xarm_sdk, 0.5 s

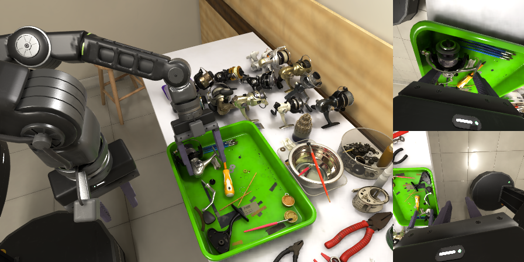R 470 -264 216, 1 11 -99, -98 -20 -4, 40. L 688 -105 34, 7 -47 -88, 100 2 7, 87. Camera 554 -554 660, 17 67 -72, 94 -33 -8
right.set_servo_cartesian([469.7, -263.7, 215.7, -178.0, 6.1, -78.3])
right.set_gripper_position(312)
left.set_servo_cartesian([688.3, -105.0, 34.4, 175.6, 28.3, 89.3])
left.set_gripper_position(673)

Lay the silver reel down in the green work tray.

right.set_servo_cartesian([469.6, -263.7, 215.7, -178.0, 6.1, -78.3])
left.set_servo_cartesian([688.3, -104.5, 28.8, 175.7, 28.2, 89.4])
left.set_gripper_position(602)
